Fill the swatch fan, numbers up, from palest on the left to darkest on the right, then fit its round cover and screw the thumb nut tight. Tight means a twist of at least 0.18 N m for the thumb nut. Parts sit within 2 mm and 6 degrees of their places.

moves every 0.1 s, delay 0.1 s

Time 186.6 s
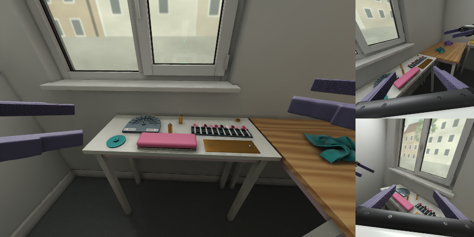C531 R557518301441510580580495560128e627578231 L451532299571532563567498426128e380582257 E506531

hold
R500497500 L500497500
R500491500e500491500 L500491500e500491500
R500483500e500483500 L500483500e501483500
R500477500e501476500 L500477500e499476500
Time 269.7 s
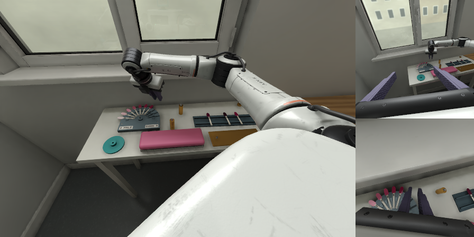C544 R477593381514587547595501470020e539540340 L414527243504532595600498496128e395576163 E460545

R552501494499495499500e558498498
R552501493499495499500e556496494
R553501493498495499500
R553501493498495499500
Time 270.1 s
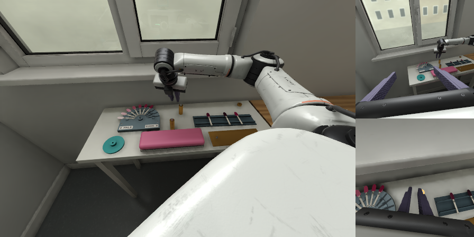C544 R500593378510587548597501478020e564538340 L414526243504532594600498496128e395576163 E460545

R552500494499494500500
R552501494499494500500
R552500493499495500500
R552500493499495499500
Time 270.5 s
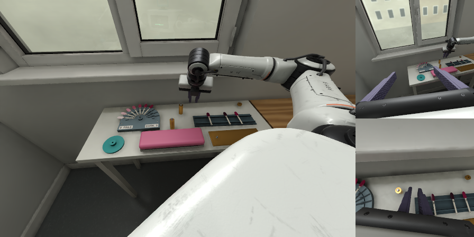C544 R523593375506588547599501487020e590538330 L414526243504532595600498496128e394575162 E460545

R552501494499495499500
R552501494499495500500
R552500494500495500500
R552500493500495500500
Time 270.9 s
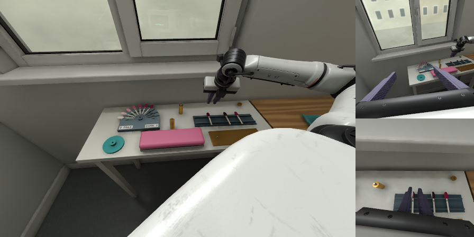C544 R546593373502588547600501495020e611536312 L414526243504532594600498496128e394575162 E460545

R552500493499495499500
R551501493499494499500
R549504494500495500500e517500451
R546508495500497500500e511501459
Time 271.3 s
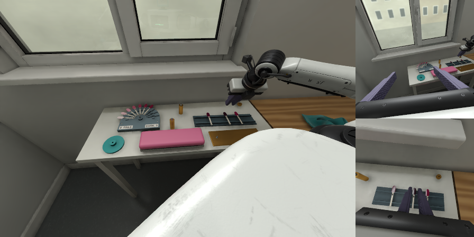C544 R569593370498588547600500503020e623534289 L414526243504532594600498496128e394575162 E460545

R535516496499498500500e507501471
R523522497
R512523499
R504521499
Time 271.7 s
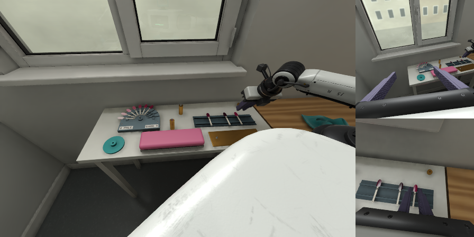C544 R582602368497589546600501506020e627535276 L414527243504532594600498496128e395576163 E460545

R500515500
R500508500
R500503500
R500501500
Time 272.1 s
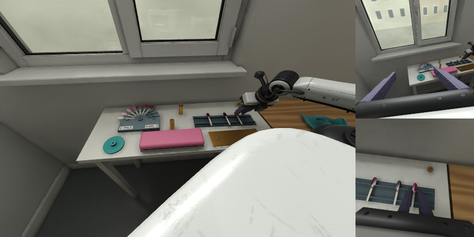C544 R583607368497589546600500506020e627535276 L414527243504533594600498496128e395576163 E460545

hold
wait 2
R499505499
R499510499
R499511500
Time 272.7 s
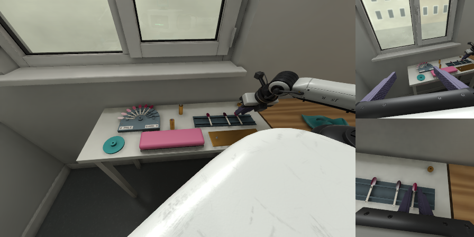C544 R583608368497589546600500506020e627535276 L414527243504532594600498496128e395576163 E460545

R500510500
R500507500
R501504500
hold
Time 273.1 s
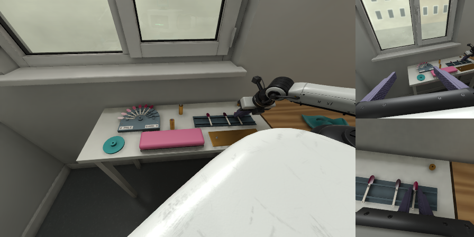C544 R582612368497589546600500506020e627535277 L414527243504532594600498496128e395576163 E460545

hold
R500500500500500500480
hold
hold
hold
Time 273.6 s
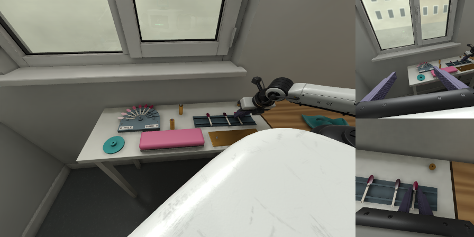C544 R583613368497589546600500506010e627535277 L414527243504532594600498496128e395576163 E460545

hold
hold
R500496500
R500491500e500503498
R500482500
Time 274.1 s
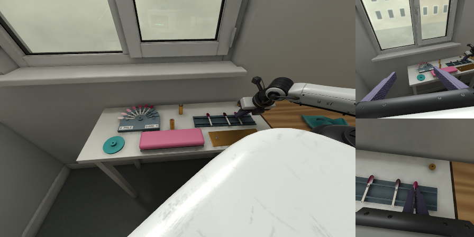C544 R583612368497589546600500506006e627535277 L414527243504532594600498496128e395576163 E460545

R498474500
R490468500500502500500
R479466501500504500500
R465475501500507499500e495502529
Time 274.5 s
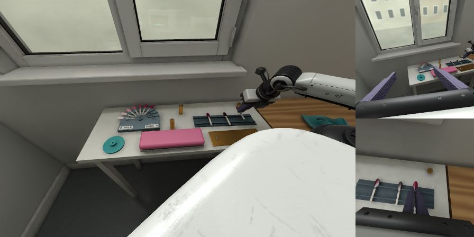C544 R581601368497589546600500505006e627534276 L414526243504532594600498496128e395576163 E460545

R455486501500509499500e489504544
R450494502500509500500
R449498502500509500500
R449500501500510500500
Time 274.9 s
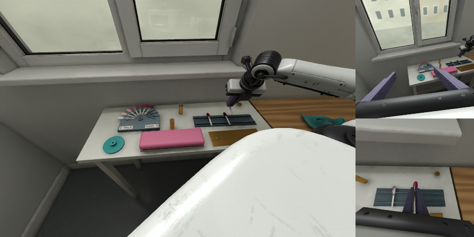C544 R563593368504589546600500493006e622535294 L414527243504532594600498496128e395576163 E460545

R449500501500510501500
R449501501500509501500
R449501501500509500500
R449500501500510500500
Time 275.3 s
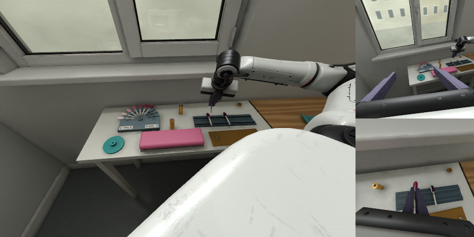C544 R540593369510589545598500478006e606537318 L414527243504533594600498496128e395576163 E460545

R448500501501510500500e444503538
R448500501501509500500e443502531
R449500501500509500500e440500525
R449500500500509501500
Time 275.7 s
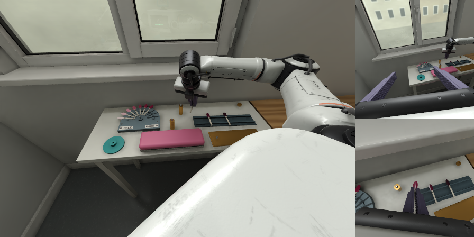C544 R517594369518588543593499464006e580539335 L414527243504533594600498496128e395576163 E460545

R448500500500509501500e442497513
R448500500500509501500e441487508 Le500501501
R448500500501509500500e441478502
R448501501501509500500e441481496
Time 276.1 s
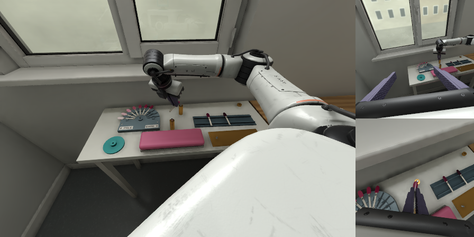C544 R495594369524589540587499450006e554537341 L414527243504533594600498496128e395577163 E460545

R449502503500509501500 Le500500499
R454508507500507501500
R461515510501505501500
R473522514501503501500
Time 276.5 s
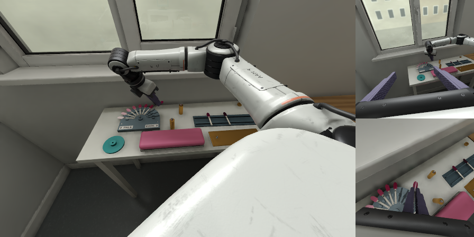C544 R473595370529589536579499438006e528531338 L414526243504533594600498496128e395576162 E460545

R485524517
R495523516
R499519513
R499513508
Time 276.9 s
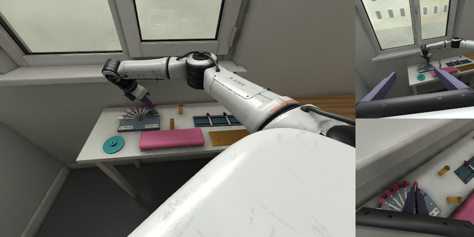C544 R465604377530588536577500436006e517537334 L414526243504533594600498496128e395576162 E460545

R500508504
R500503503
hold
R500500500
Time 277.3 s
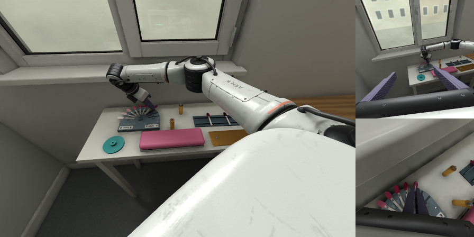C544 R465608379530588536577500436006e516539333 L414526243504532594600498496128e395576162 E460545

hold
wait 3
R500503500
R500506500
R500507500
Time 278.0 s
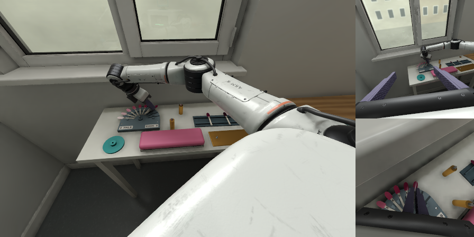C544 R465609379530588536577500436006e516539333 L414526243504532594600498496128e395576162 E460545

R500506500
R500505500
R500503500500500500514
hold
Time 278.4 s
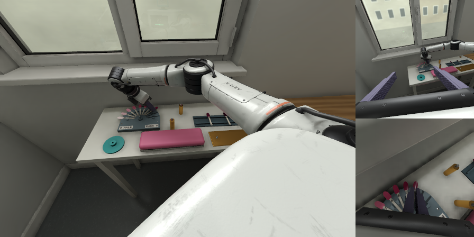C544 R465611379530588536577500436006e516541333 L414526243504532594600498496128e395576162 E460545

hold
hold
hold
R500500500
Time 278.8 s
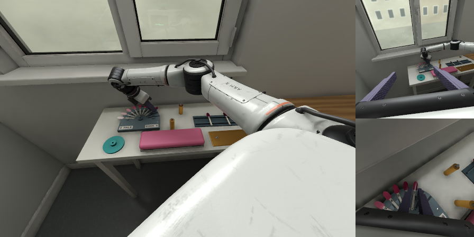C544 R465612379530588536577500436020e516541333 L414526243504532594600498496128e395576162 E460545

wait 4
R500497499
R500492498
R500485494
R502479489500499500500
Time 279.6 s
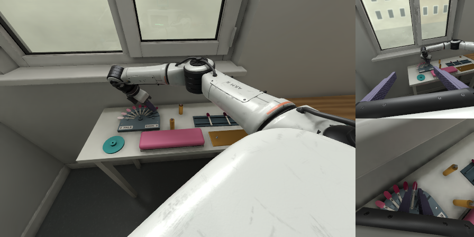C544 R465609379530588536577500436020e516540333 L414526243504532594600498496128e395576162 E460545

R505472484500496500500
R511469481500494500500
R525474483500491500500
R539482488499488499500
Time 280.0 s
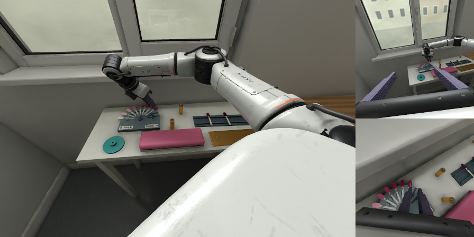C544 R468597371526588539582501442020e523534336 L414526243504532595600498496128e395576163 E460545

R547491493499487499500
R549497495499487499500
R549500497499487499500
R549501498500487500500
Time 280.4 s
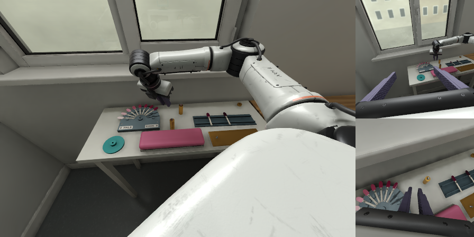C544 R489593368519588543592500460020e548531341 L414526243504532595600498496128e395576163 E460545

R550501498500487500500
R550501497499487499500
R549500497499488499500
R548500497500488499500
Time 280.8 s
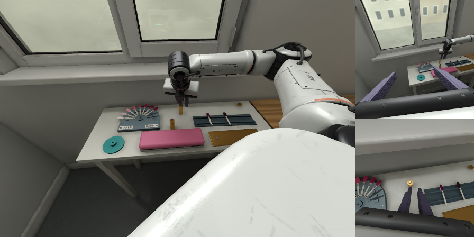C544 R510593367509588546598500479020e576532337 L414526243504532595600498496128e395576163 E460545

R548500497500487499500
R548502497500487499500
R545505498500489500500
R540510498500492500500
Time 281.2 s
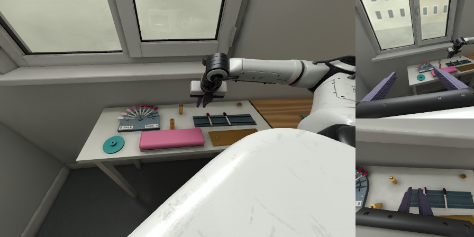C544 R531594366500588548600500499020e602536321 L414526243504532595600498496128e395576163 E460545

R529517498500495499500
R518523498499498499500
R508523500
R503519500500500500500
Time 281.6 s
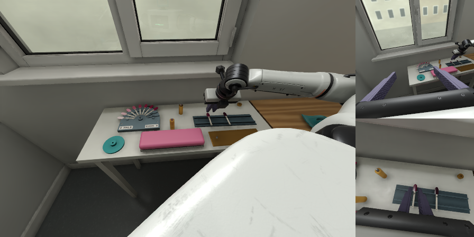C544 R543602365498588547600500506020e614538307 L414526243504532594600498496128e395576162 E460545

R500513500
R500508500
hold
R500501500
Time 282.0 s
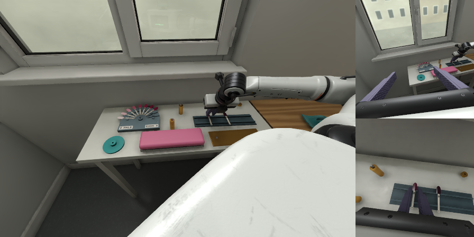C544 R543607366498588547600500506020e614538307 L414526243504532594600498496128e395576162 E460545

hold
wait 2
R500505500
R499510500
R499511500
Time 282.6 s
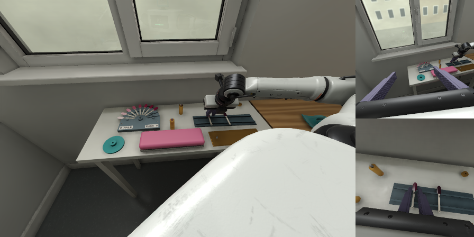C544 R543609366498588547600500506020e614538307 L414526243504532594600498496128e395576162 E460545

R500509500
R500507500
R500504500
hold
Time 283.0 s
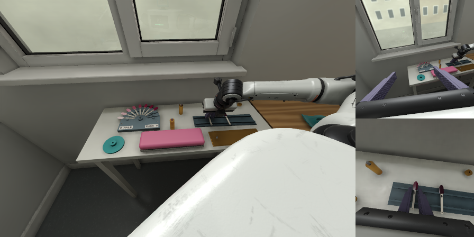C544 R543612366497588547600500506020e614538308 L414526243504532594600498496128e395576162 E460545

hold
R500500500500500500480
hold
hold
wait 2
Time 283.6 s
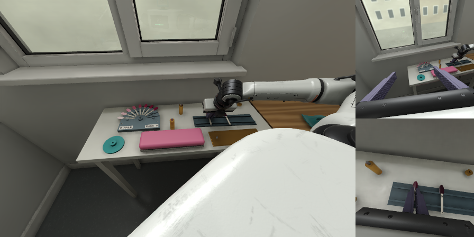C544 R543612366497588547600500506006e613538308 L414526243504532594600498496128e395576162 E460545

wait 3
R500496500
R500491500
R501483500
R499475500500501500500
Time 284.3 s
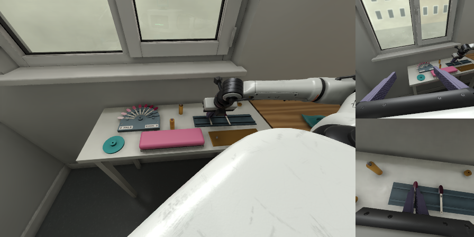C544 R543611366498588547600500506006e614538308 L414526243504532594600498496128e395576162 E460545

R492469500500506500500
R483467501500511500500
R471474503500515499500
R462484504500517500500e452490548 Le500500501
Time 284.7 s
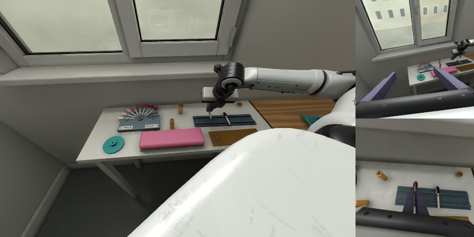C544 R539598366501588547600500497006e610538313 L414526243504532594600498496128e395576162 E460545

R458493503500518500500
R457497503500518500500
R456501502500518500500
R456501502500517500500
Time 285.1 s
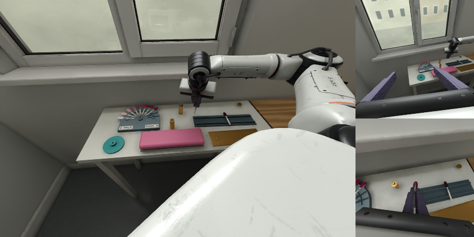C544 R521593367514588545595500470006e587533332 L414527243504533594600498496128e395576163 E460545

R456500502500517501500
R456500502501518501500
R456500501501518500500e441490506
R456500501500517500500e440484500
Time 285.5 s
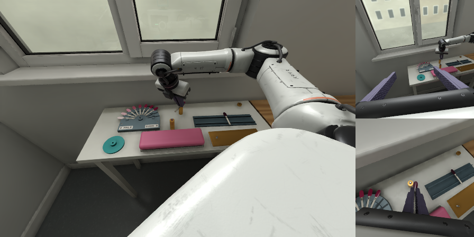C544 R502594368526588539584500445006e559532340 L414526243504533594600498496128e395576163 E460545

R455499502500517501500e441486495
R456502503500517501500e442494491
R459507505501516501500
R463513506501514500500
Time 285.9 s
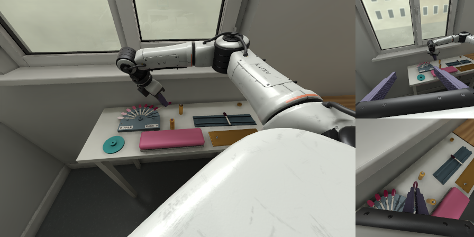C544 R482594368536588530566499425006e532527339 L414527243504533594600498496128e395576163 E460545

R472519508501509500500
R483524509501504501500
R493524509
R498520508
